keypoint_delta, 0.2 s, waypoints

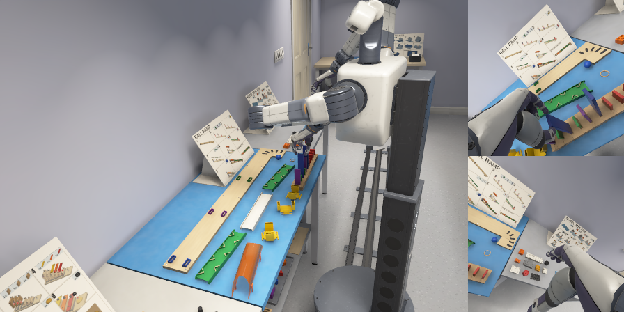R 441 509 1810, 0 100 0, -81 0 58, 96, tips 15 -12 123, 21 106 124, 4 106 125, -13 107 122, -28 104 102. L 256 685 1461, 0 100 0, 92 0 -40, 17, tips 15 -24 124, 15 -70 125, 6 -43 73, -10 -40 65, -21 -39 59. Base. Camera 842, -4 42 91, 100 9 0

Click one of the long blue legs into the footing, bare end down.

R500500500 L500510500505500498495500502t500504500i500497500m500499501r500500502l500500502 B500500500
